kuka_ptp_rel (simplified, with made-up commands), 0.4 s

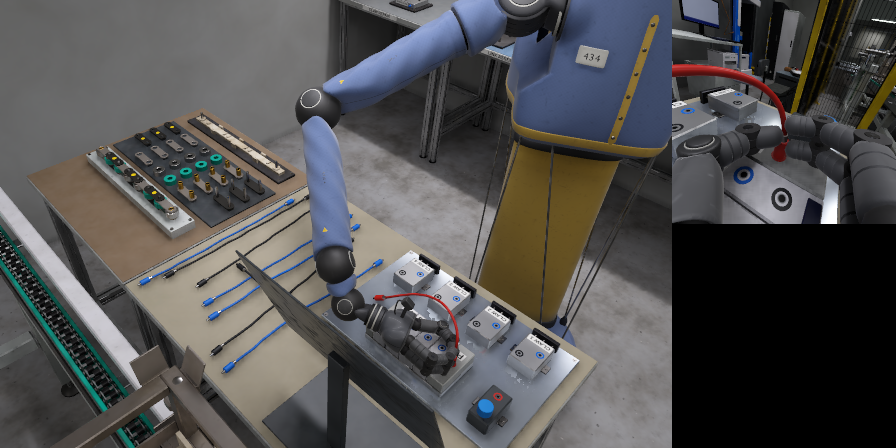R joints 44 55 -72 85 -24 49 119, 743 -212 88, 9 98 -18, 99 -7 15, 1, tips 0 -12 160, 15 10 157, -15 12 161. Torso joints 871. Base. Camera 1529 -246 1087, -73 -23 -65, -31 95 2

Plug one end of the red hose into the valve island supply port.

PTP_REL {A1 0.02, A2 -0.05, A3 -0.02, A4 -0.11, A5 -0.02, A6 0.06, A7 -0.01}
GRIP(25.0)
SET_thumb({thumb_x 0.0, thumb_y -20.2, thumb_z 6.5})
SET_index({index_x 0.0, index_y 13.6, index_z 4.5})
SET_middle({middle_x 0.0, middle_y 19.8, middle_z 4.2})
